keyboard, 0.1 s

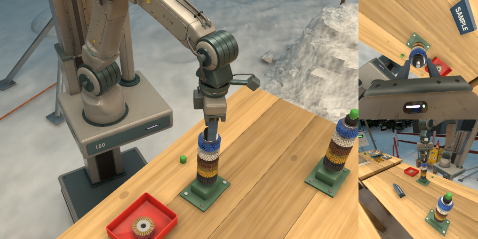R 81 623 664, 1 100 1, 4 1 -100, 44. Camera 869, 0 67 75, 100 0 0

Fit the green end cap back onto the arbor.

> a1 r12 w2 q1
